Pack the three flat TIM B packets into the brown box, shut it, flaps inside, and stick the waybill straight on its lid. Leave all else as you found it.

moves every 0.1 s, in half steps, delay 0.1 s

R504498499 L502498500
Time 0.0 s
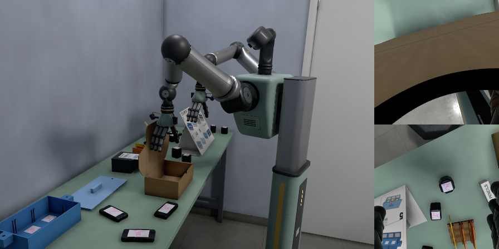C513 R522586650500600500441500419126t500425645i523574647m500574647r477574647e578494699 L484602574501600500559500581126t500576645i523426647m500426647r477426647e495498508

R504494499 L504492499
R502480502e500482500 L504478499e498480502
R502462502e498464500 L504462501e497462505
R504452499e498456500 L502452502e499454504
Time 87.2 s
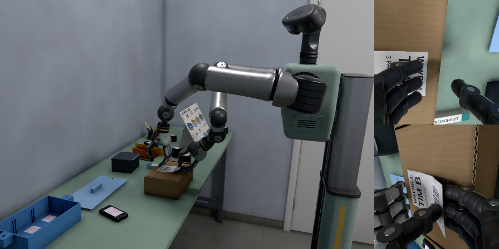C513 R499627571432571520568571479000t500498642i523516647m500512646r477517647e546521608 L473626579484599505406483529036t500528645i523474647m500474647r477474647e519520516

L502520498
L502518498
L502510500
L502510500
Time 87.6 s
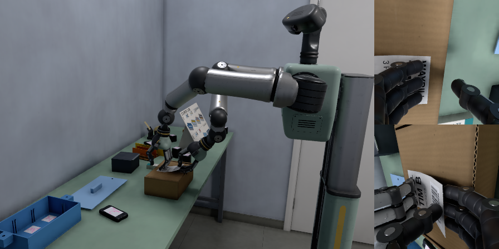C513 R499626571432571521568571479000t500498642i523516647m500512646r477517647e546521608 L473629579484599505406483529035t500528645i523475646m500475646r477475646e519524516

Li500498501m500498501
Lr500498501
Rt500493502m500499500 Li500497501m500497501
Rt500496500m500499500
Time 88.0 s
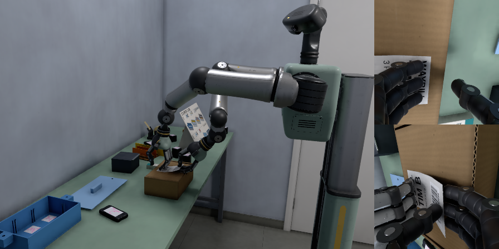C513 R499627571432571521568571479000t500498642i523516647m500512646r477517647e546521608 L473629579484599505406483529034t500528645i523476646m500476646r477475646e519524517

Rt500496499m500501500
Rt500496499m500501500 Li500497501m500497501r500497501
Rt500494501 Li500496501m500496501
Rt500492502
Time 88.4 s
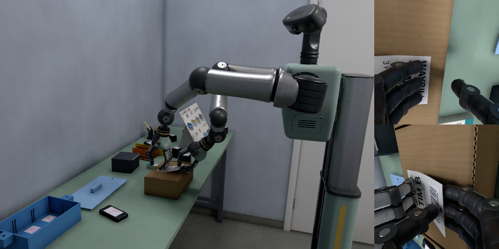C513 R499627571432571520568571479001t500493642i523516647m500512646r477517647e546521608 L473629579484599505406483529035t500528645i523475646m500475646r477475646e519524517

Rt500492502
Rt500492502 Li500496502r500497502
Rt500492501 Lm500496502
Rt500492501
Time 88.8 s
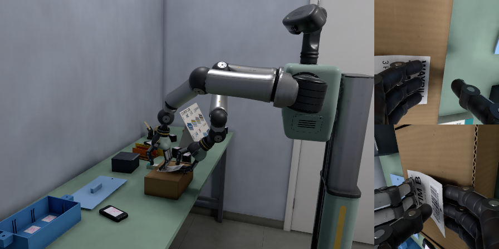C513 R499627571432571520568571479010t500484644i523516647m500512646r477517647e546521608 L473629579484599505406483529036t500528645i523475646m500474646r477474646e519524517

Rt500493501
Rt500492501
Rt500493501 Li500496501m500496501
Rt500495500
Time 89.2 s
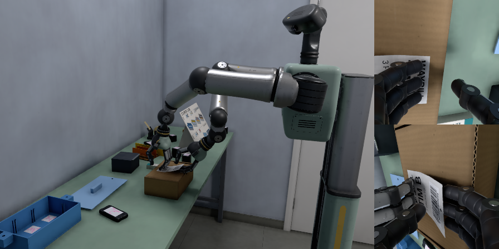C513 R499627571432571520568571479018t500476645i523516647m500512646r477517647e546521608 L473629579484599505406483529036t500528645i523474647m500474647r477474647e519524517

hold
R500500500 Lr500497501
Li500495501
R500500500
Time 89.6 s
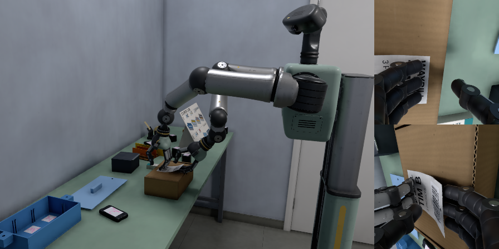C513 R499627571432571521568571479022t500473645i523516647m500512646r477517647e546521608 L473629579484599505406483529036t500528645i523474647m500474647r477474647e519524517

hold
Lm500496501
hold
hold
R504500499 Lr500497500
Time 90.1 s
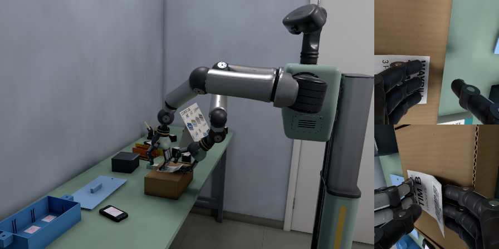C513 R499627571432571521568571479022t500472645i523516647m500512646r477517647e546521608 L473629579484599505406483529036t500528645i523474647m500474647r477474647e519524517

R506500497
R508498497
R508498497 Lm500496501r500498501
R510498496
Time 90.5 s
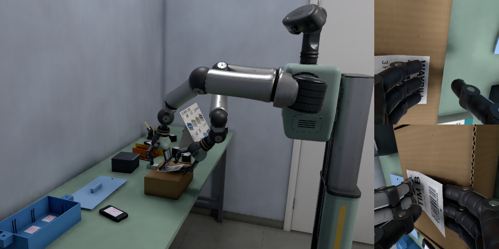C513 R500627571432571521568571479022t500472645i523516647m500512646r477517647e546521608 L473629579484599505406483529036t500528645i523474646m500474646r477473646e519524517

R510498496
R512498496
R512498496
R514498496
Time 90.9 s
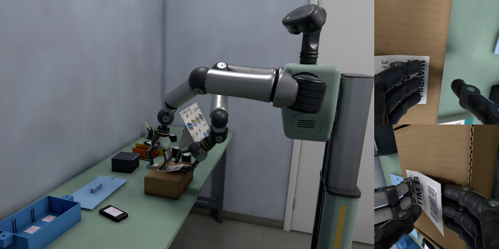C513 R500627571432571521568571479021t500472645i523516647m500511646r477517647e546522607 L473629579484599505406483529037t500528645i523474646m500473647r477473647e519524517

R512498496
R512498496 Li500498501m500498501r500500501
R517496495 Lm500499501
R527496492 Lr500501500
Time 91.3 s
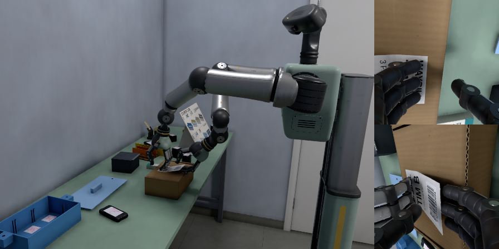C513 R501627570432571521568571479021t500472645i523516647m500511646r477517647e546522607 L473629579485599505406484529038t500528645i523472647m500472647r477473647e519524517

R535496489 Li500499501
R538496486 Lm500501500
R531496489t500499500 L497512496i500502501
R512498496t500498500 Lm500502500
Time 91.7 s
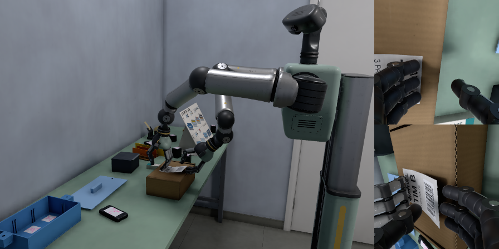C513 R508626568432571520568571479022t500472645i523516647m500512646r477517647e545522605 L474629579485599505406484529039t500528645i523471647m500471647r477473647e519524517

Rt500497500 Li500502501
Lm500502500
hold
Li500502501
R503496504 Li500503501m500502500
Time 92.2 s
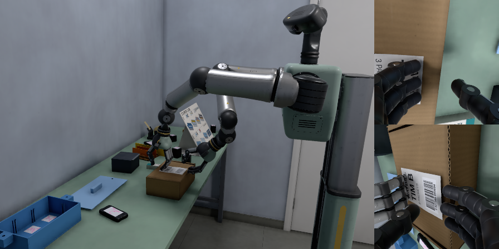C513 R509626568432571520568571479025t500470645i523516647m500512646r477517647e545523604 L474629579485599505406484529037t500528645i523472647m500473647r477474647e519524518

R513484518499500494500 Lm500501500
R526470538496500488500 L497508496r500501500
R537458555493500483500e525446585 L505492495i500504501m500499500
R543448566493500479500e543432607 L517476495
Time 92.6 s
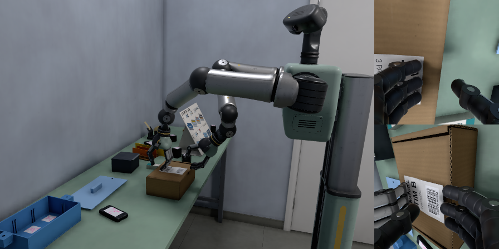C513 R513622574437575519572566478025t500469645i523516647m500512646r477517647e547519610 L474629579485599505406484529035t500528645i523474647m500475647r477474647e519524518

R541442571493500479500 L537472490i500501500e491468471
R540436573492500477500 L554482484i500499499e491474471
R530426578492500475500 L548498484r500499500e495486481
R524422587490500473500 L535518489e497506492
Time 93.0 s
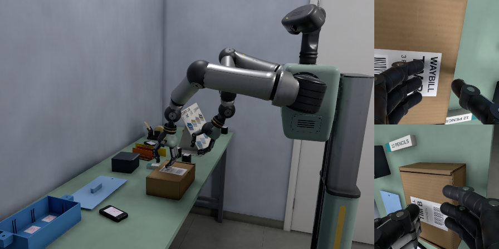C513 R521609590450586515582552475025t500469645i523516647m500512646r477517647e558504634 L482625577484598505406483529036t500528645i523475647m500474647r477475647e517518512

R518420592489500471500 L517524493i500499500
R514420593489500471500 L506524497
R513426583492500473500 L500514498
R511434569492500477500
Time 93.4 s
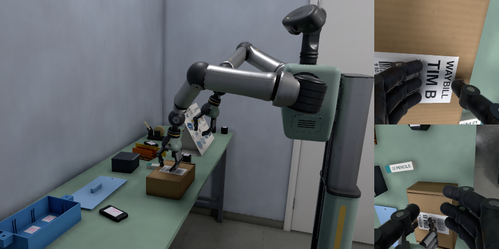C513 R524592611469595509590532472025t500469645i523516647m500512646r477517647e583495659 L485629576484599505406483529036t500528645i523475646m500474646r477474646e517519510

R508454549495500483500
R505472530498500488500
R500486514 L500500498
L502492498i500498500
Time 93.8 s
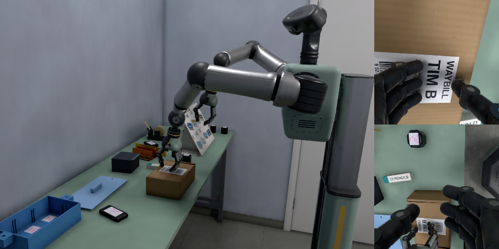C513 R526583621480598505594521472025t500469645i523516647m500512646r477517647e593493665 L485629576484599505406483529036t500528645i523475646m500474646r477474646e517520511

R502498498 L509478495
L521466491i500499500
L538476486
L550498482i500501500
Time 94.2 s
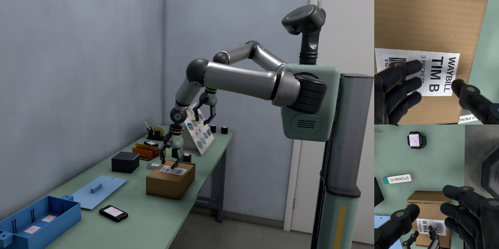C513 R526583621480598506594521472025t500469645i523516647m500512646r477517647e593493665 L488625575484598505406483529036t500528645i523473646m500474647r477474647e517516509

L534518487
L513528494
L504524497
L502514498
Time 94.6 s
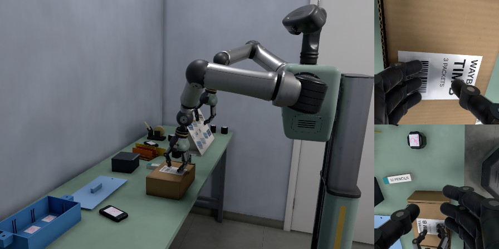C513 R526583621480598506594521471025t500469645i523516647m500512646r477517647e593493665 L494629573484599505406483529036t500528645i523474646m500474647r477474647e516517506

hold
L502504498
hold
L502506498
Li500499501
hold
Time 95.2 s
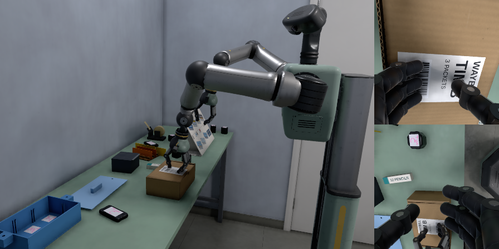C513 R526583621480598506594521472025t500469645i523516647m500512646r477517647e593493665 L494630573484599505406483529035t500528645i523475646m500475646r477475646e516519507

Li500498501m500499501
hold
hold
Lm500498501
Li500497501r500498501
R499498496
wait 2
Lm500498501r500498501
Li500497502
Rt500503500i500509500m500514501r500509500 L502492498t500504500i500492501m500494501r500494501
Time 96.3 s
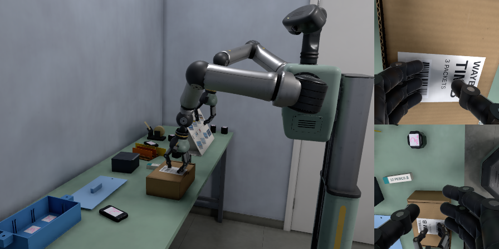C513 R526583621480598506594521471025t500469645i523516647m500512646r477517647e593493664 L494629573484599505406483529036t500528645i523475646m500474646r477474646e516519507

Rt500499500i500513500m500517501r500513500 L502466498t500507500i500488501m500489501r500489501
Rt500496500i500515500m500518500r500515500 L501438494t500510500i500488500m500489500r500489500
Rt500492500i500514500m500515500r500513500 L502422486t500511500i500490499m500490499r500490499
Rt500489500i500512500m500513500r500512500 L499418466t500512500i500491499m500491499r500491499e502444463
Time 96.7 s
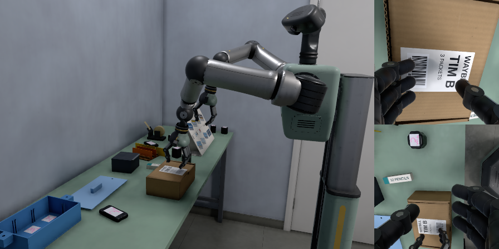C513 R525583621480598506594520471043t500468645i523529647m500529647r477529647e593493664 L494621573484599505406483529053t500534645i523463647m500464647r477464647e516514505

Rt500488500i500512500m500512500r500512500 L495424440500500498500t500511500i500493499m500492499r500492499e501444441
Rt500489500i500511500m500511500r500511500 L493432418499500496500i500495500m500494500r500494500
L491436404499500496500
Rm500504500 L490436398497500496500
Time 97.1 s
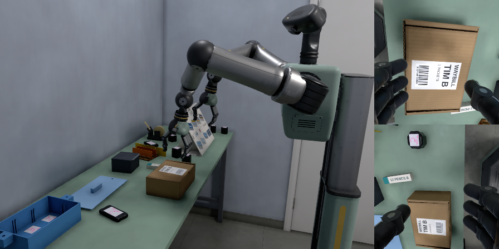C513 R526583621480598506594521472069t500456645i523543647m500543647r477543647e593493664 L493605559485599505406484529072t500545645i523455647m500456646r477456647e516502491

L492438396497500494500
L492438398e522466408
L490436398499500496500e529468411
L492442406497500496500e530474422
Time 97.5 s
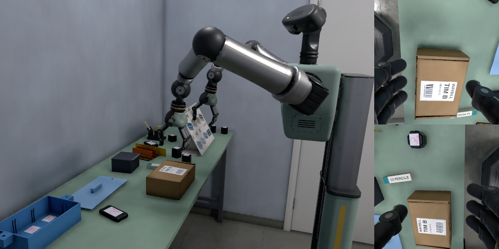C513 R526583621480598506594521472074t500454645i523545647m500545647r477545647e593493664 L491591536488599504405487529074t500547645i523455647m500455647r477455647e520494469

L494452422497500496500
L495464442
L496476464
L501488482498500498500
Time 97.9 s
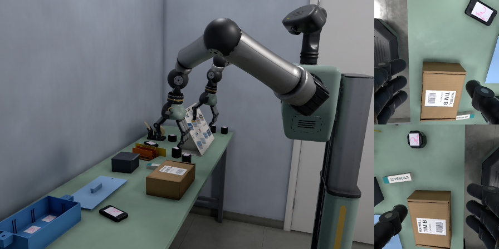C513 R526583621480598506594521472074t500454645i523546647m500545647r477545647e593493664 L490581521489599504405489529074t500547645i523455647m500455647r477455647e527490454

hold
hold
hold
hold
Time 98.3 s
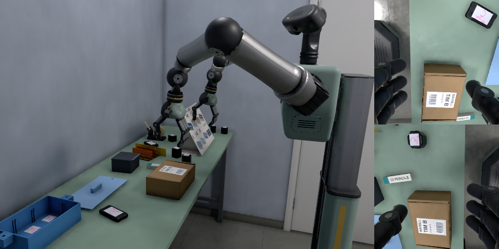C513 R525583621480598506594521472074t500454645i523546647m500545647r477545647e593493664 L490581520490599503405490529074t500547645i523455647m500455647r477455647e528489452

hold
hold
R504498499
hold
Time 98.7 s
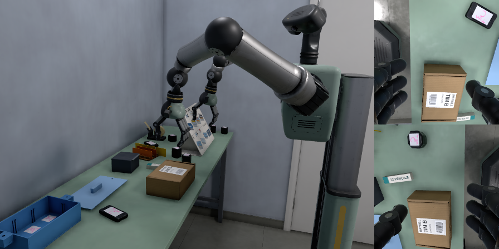C513 R526583621480598506594521472074t500454645i523546647m500545647r477545647e593493664 L490581520490599503405490529074t500547645i523455647m500455647r477455647e528489452

hold
hold
hold
hold
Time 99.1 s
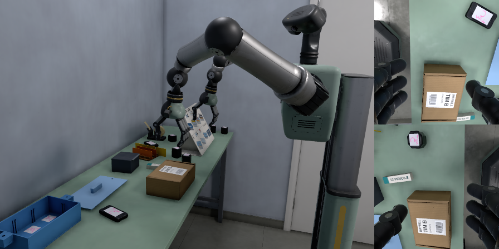C513 R526583621480598506594521472074t500454645i523546647m500545647r477545647e593493665 L490581520490599503405490529074t500547645i523455647m500455647r477455647e528489452

done
